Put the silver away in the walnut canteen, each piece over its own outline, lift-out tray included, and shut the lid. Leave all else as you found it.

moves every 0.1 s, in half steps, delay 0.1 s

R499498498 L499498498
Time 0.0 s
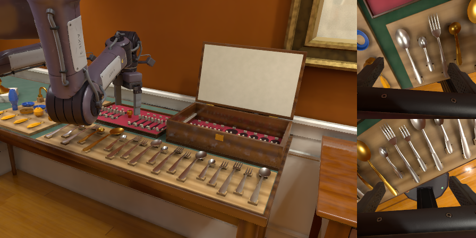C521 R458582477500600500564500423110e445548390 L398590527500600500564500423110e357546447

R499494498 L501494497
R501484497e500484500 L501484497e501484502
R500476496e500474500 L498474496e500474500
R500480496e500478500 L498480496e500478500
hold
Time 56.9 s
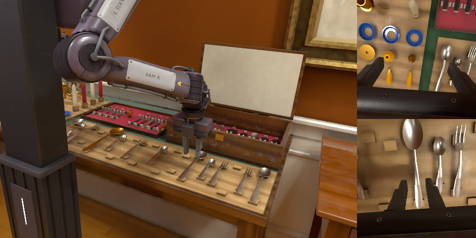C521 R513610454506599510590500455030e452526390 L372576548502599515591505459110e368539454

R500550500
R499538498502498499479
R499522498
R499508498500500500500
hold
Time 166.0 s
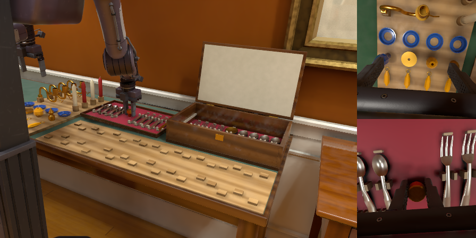C521 R446617567505599511589501455027e452541473 L339576566502599515590505458110e335539471

R501418497
R499416498
R500422500
R500434500
R500448500
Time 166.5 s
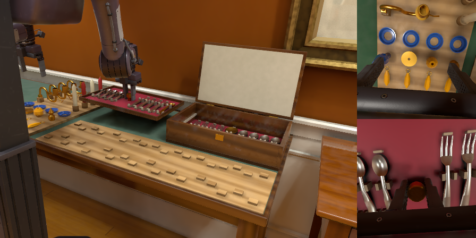C521 R446597567505599511589500455027e450541471 L339576566502599515590505458110e335539471

R501470497
hold
hold
hold
hold
B499494500
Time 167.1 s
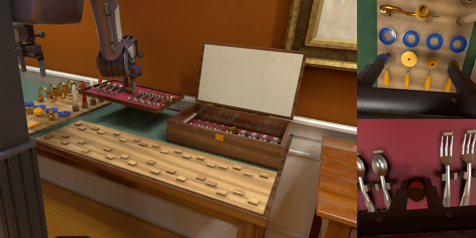C521 R446593567505599511589501455027e449542471 L339576566502599515590505458110e335539471

R501494497499500498500 B498482500
B496470501
B494459501
B493450501
B493443501
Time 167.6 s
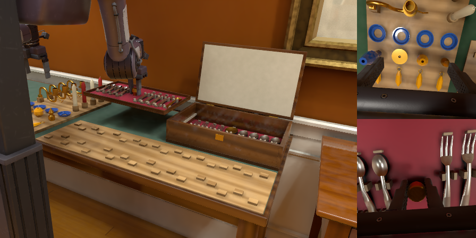C521 R458593559505599511589500455027e464542461 L351576558502599515591505458110e349539461

B492440501
B492440501
R496492500 B492441501
B493445501
B494452500
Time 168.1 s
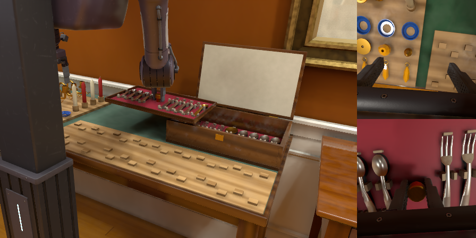C521 R485593540505599511590500456027e491541443 L379576538502599515591505458110e377539442

B495461500
B496472501
B498483501
hold
hold
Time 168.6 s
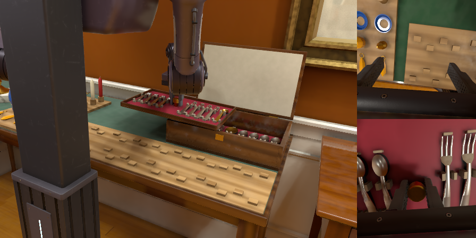C521 R500593531505599511590501456027e503541436 L393576529501599515591505458110e389539435

hold
hold
hold
hold
hold
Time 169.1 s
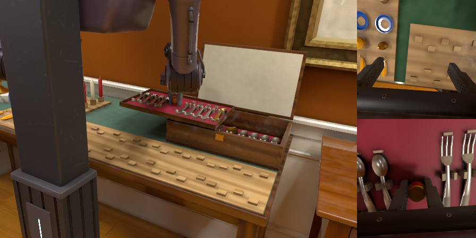C521 R498593532505599511590500456027e503541436 L392576529502599515591505458110e388539435

hold
hold
hold
R522492491
R548492483501500497500
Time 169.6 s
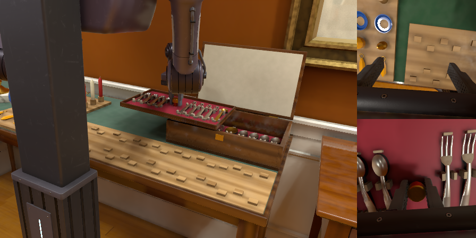C521 R499593531505599511590500456027e503542435 L392576529502599515591505458110e388539435

R565494479500500496500
R574492477
R575492477498502496500
R574492477500502496500
R572492478499502494500
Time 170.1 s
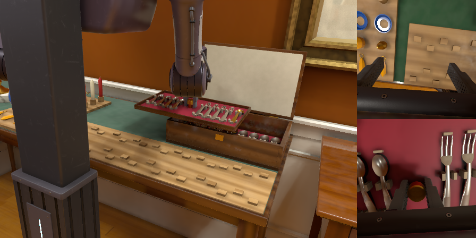C521 R518592526507599511590498456027e506543430 L392576529502599515591505458110e388539435

R574492477
R574490479500502496500
R574492477500500496500
R574492477500500496500
R572492478500502496500
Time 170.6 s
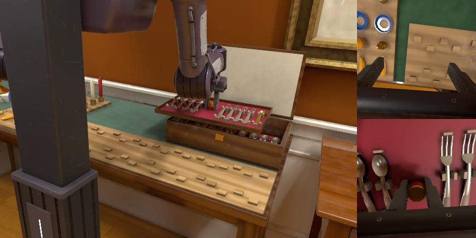C521 R538592521510599511590496456027e510543428 L392576529502599515591505458110e388539435

R563490483500502496500
R548490485
R526492489
hold
hold
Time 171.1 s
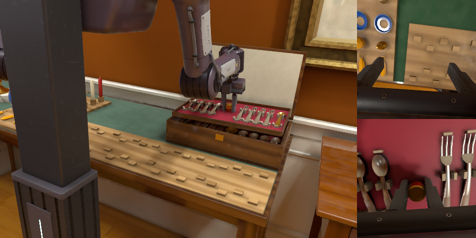C521 R552592517512599511589495455027e512542428 L392576529502599515591505458110e388539435

hold
hold
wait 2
R496492497
hold
hold
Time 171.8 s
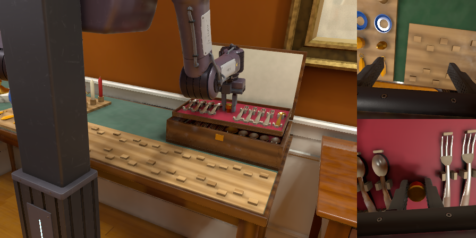C521 R551592517512599511589494455027e512542428 L392576529502599515591505458110e388539435

R499494498
hold
R499498498501500497500
R499506498
R501510497
R501506497499500498500
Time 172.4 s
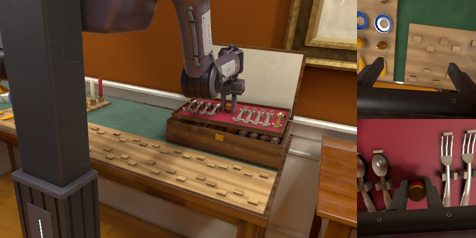C521 R551594517512599512589494455027e513542427 L392576529502599515591505458110e388539435

R499502498
R496500497
R494498496
R491498495
R491500495
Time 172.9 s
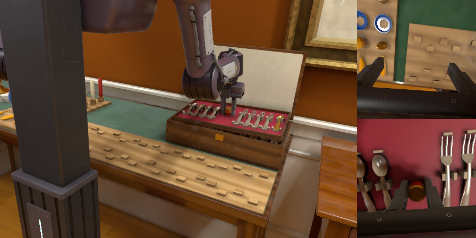C521 R551596517512599511589494455027e514542427 L392576529502599515591505458110e388539435

R496504495498500501500
R498508496495500504500
R498510496495500504500
R498508496497500504500
R497504495499500503500
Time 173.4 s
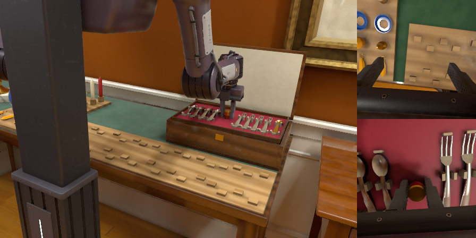C521 R550600518509599510589496455027e513542429 L392576529502599515591505458110e388539435

R498504496498500501500
R500504496
R500502496
R500502496
R500500496
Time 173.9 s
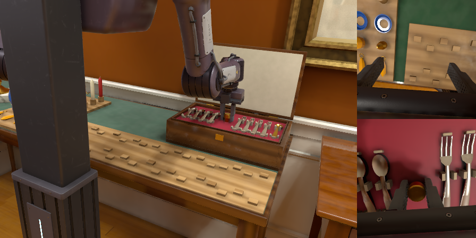C521 R551602518508599509589497455027e514542429 L392576529502599515591505458110e388539435

hold
hold
R498506496
R500518496
R500522496
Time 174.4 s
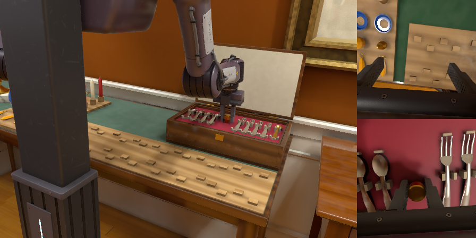C521 R551605518508599509589497455027e515542429 L392576529502599515591505458110e388539435

R498518496
R496510497500500500500
R498504496
R498500496
R499502498500500500517
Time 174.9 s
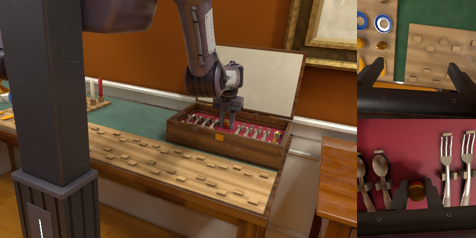C521 R551610517508599509589497455027e516541429 L392576529502599515591505458110e388539435

hold
R499498498
hold
hold
hold
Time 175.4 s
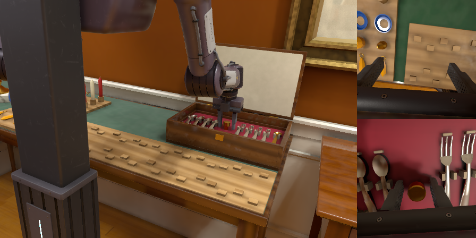C521 R551610517508599509589497455044e516541429 L392576529502599515591505458110e388539435

hold
hold
R499474498503500501500
R500446500506500499500
R503418505508500498500
R503402512511498499540
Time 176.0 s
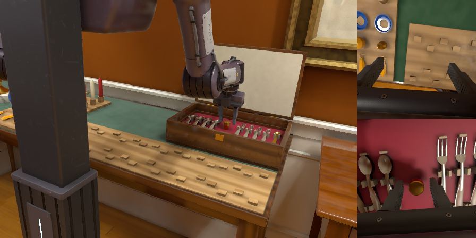C521 R551600518508599513589499455044e513542428 L392576529502599515591505458110e388539435

R512400521519498493540
R518408527523500489540
R522406531525500488540
R524400535525500488540
R525396537523500489540
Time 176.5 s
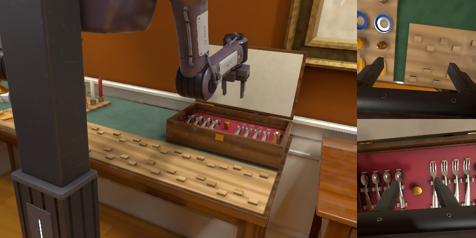C521 R556572526517593533590499455074e510542429 L392576529502599515591505458110e388539435

R525396537523500489536
R524396535525500488500
R523396533525500488500
R524396535525500488500
R525400537523500489500
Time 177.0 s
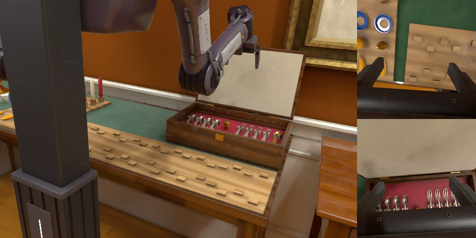C521 R563544537527580554590500455110e513540436 L392576529502599515591505458110e388539435

R527412542518500491500
R531430549511500495500
R533456558495500503500
R533478562477500511500
R531492563469500515500
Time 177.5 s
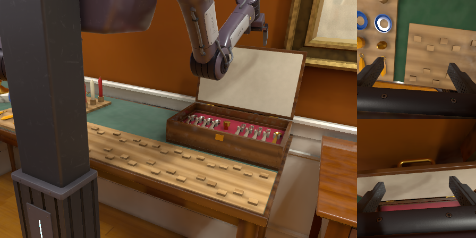C521 R572528552527580554590500455110e522529454 L392576529502599515591505458110e388539435

R526502558471500514500
R522506545477500511500
R517504530482500509500
R508500512491500504500
hold
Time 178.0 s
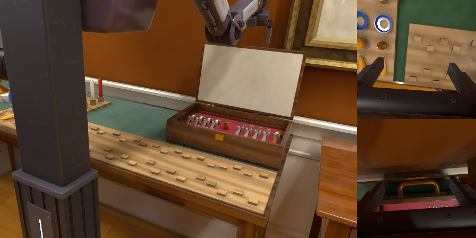C521 R578529563518591536590500456110e530510468 L392576529502599515591505458110e389539435

hold
hold
R498514496495502503500
R499532494487502506500
R499540494484500508500
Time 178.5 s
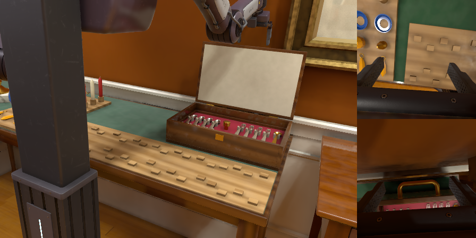C521 R577533563516593532589500455110e531509469 L392576529502599515591505458110e388539435

R498542492484500508500
R496536491486500507500
R496530491487500506460
R497516495493500504460
R498506496498500501460
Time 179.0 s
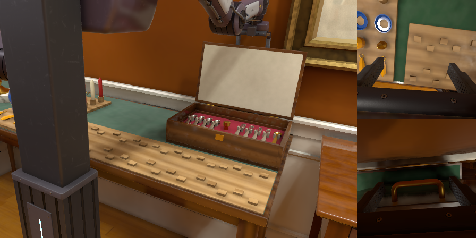C521 R577542562510597520589500455110e532504471 L392576529502599515591505458110e388539435

hold
R498498496500500500460
R496498497500500500460
R496498497500500500490
R496498497500500500490
R496498497500500500490
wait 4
R493496490504500498500
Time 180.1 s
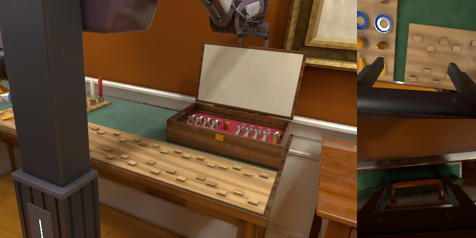C521 R577542562511597520589500455088e532504471 L392576529502599515591505458110e388539435

R489494481509500496500
R483490470514498493500
R475490459518498491500
R467490442522498489500
R462492432523498489500
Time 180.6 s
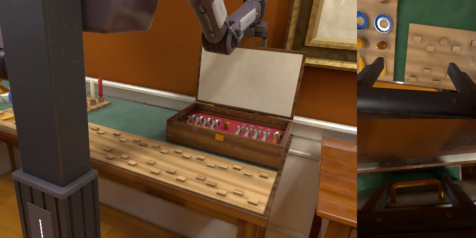C521 R573540553518592534589500455088e524523460 L392576529502599515591505458110e388539435

R460498424525498488500
R459504420525500488500
R457512421520500490500
R459520425514498493500
R459528426511498495500e460532417
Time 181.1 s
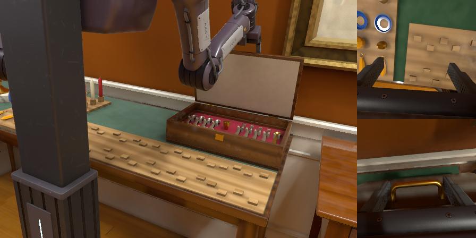C521 R562542531526581552589500455088e509541435 L392576529502599515591505458110e388539435

R459534426507500496500
R461540430
R463546433498498501500
R465552437495498503500
R466558439493498504500
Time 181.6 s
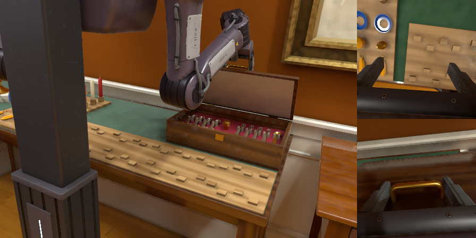C521 R553554512527580553589500455088e500545412 L392576529502599515591505458110e388539435

R468562444491500504500
R470566448487500506500
R473572453484498508500
R475574459481498507500
R478572464481498507500
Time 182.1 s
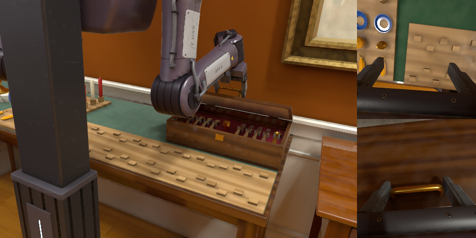C521 R546574499522588542589500455088e498543397 L392576529502599515591505458110e388539435

R481568469482500509500
R484562477482500509500
R487556482482498509500
R488546486486498507500
R490536489487498506500
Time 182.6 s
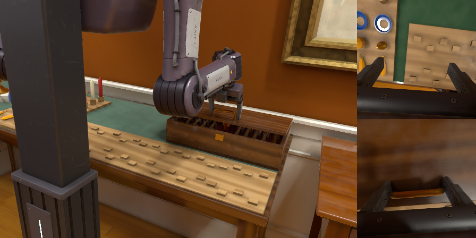C521 R543591493515595528589500455088e499543397 L392576529502599515591505458110e388539435

R492526493491498504500
R493518495493498504500
R494510496
R494504496498498501522
hold
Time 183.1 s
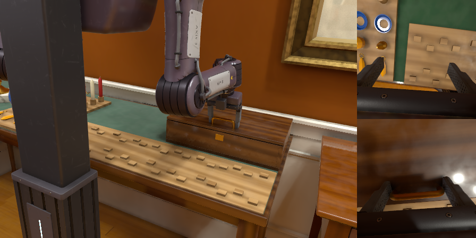C521 R543597492512596524589500454088e500544398 L392576529502599515591505458110e388539435

R495498498
hold
hold
hold
hold
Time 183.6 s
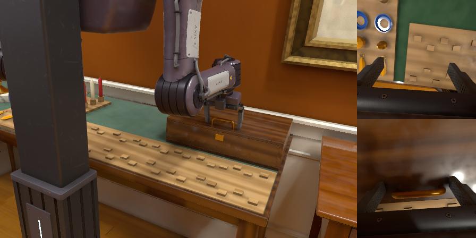C521 R542597492512597523589500455110e500544399 L392576529502599515591505458110e388539435

hold
hold
R495474489
R490446480
R484426468505500497500
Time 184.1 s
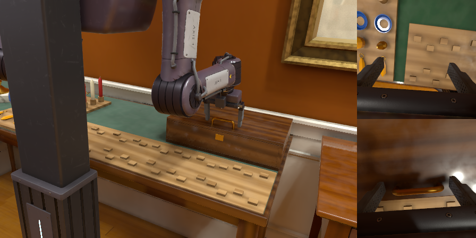C521 R542591490512596523589500455110e495544400 L392576529502599515591505458110e388539435

R479418457509500496500
R479428457509500496500
R483450466509500496500
R490476480
hold
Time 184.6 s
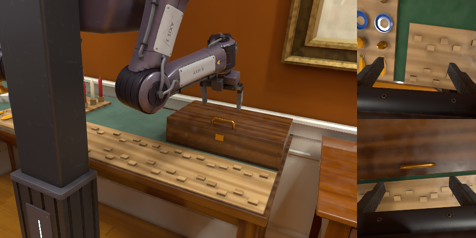C521 R537575481515594531589500455110e479540395 L392576529502599515591505458110e388539435

R502500499
hold
hold
hold
hold
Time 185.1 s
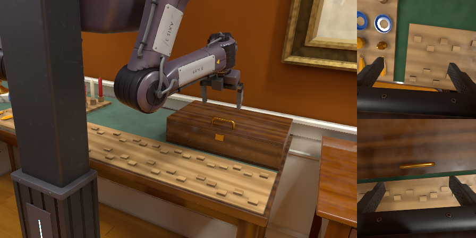C521 R537575482515594531589500455110e479540395 L392576529502599515591505458110e388539435

hold
hold
hold
hold
hold
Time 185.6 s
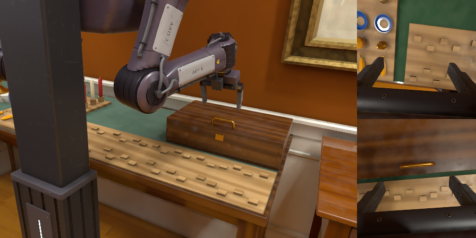C521 R537575482515594530589500455110e479540395 L392576529502599515591505458110e388539435

hold
hold
hold
hold
hold
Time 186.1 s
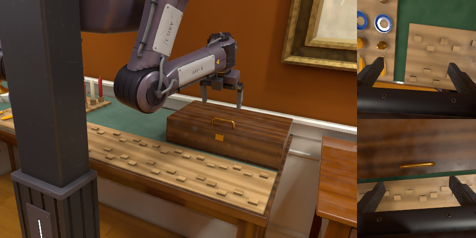C521 R537575482515594531589500455110e479540395 L392576529502599515591505458110e388539435

done
